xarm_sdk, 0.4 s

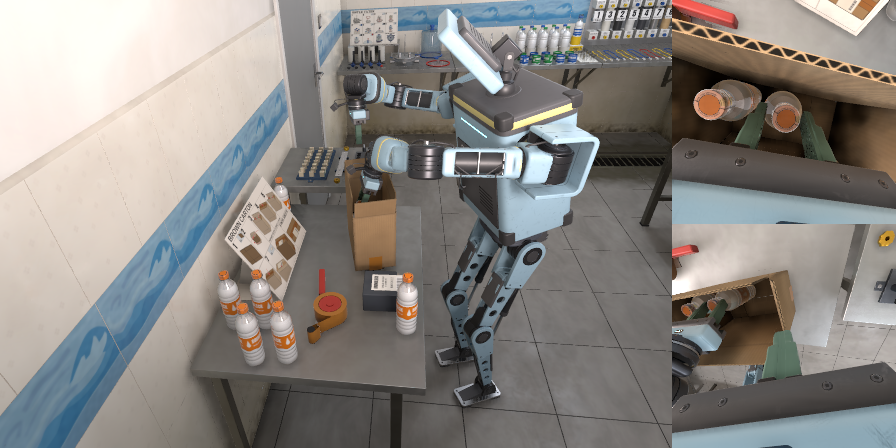R 401 -332 375, 2 17 -98, -9 -98 -17, 0. L 452 -132 218, 34 -4 -94, -14 -99 0, 42. Base. Camera 771 1174 1044, -14 -82 -56, -98 21 -7
right.set_servo_cartesian([401.4, -331.5, 375.2, -169.9, -0.3, -5.5])
right.set_gripper_position(0)
left.set_servo_cartesian([451.9, -132.1, 217.7, -179.7, -19.8, -8.3])
left.set_gripper_position(323)
base.move(0.0, 0.0, 0.0)

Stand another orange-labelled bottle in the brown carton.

right.set_servo_cartesian([401.6, -331.6, 374.4, -169.9, -0.2, -5.5])
right.set_gripper_position(3)
left.set_servo_cartesian([451.6, -132.0, 249.5, -179.7, -19.6, -8.2])
base.move(0.0, 0.1, 0.0)
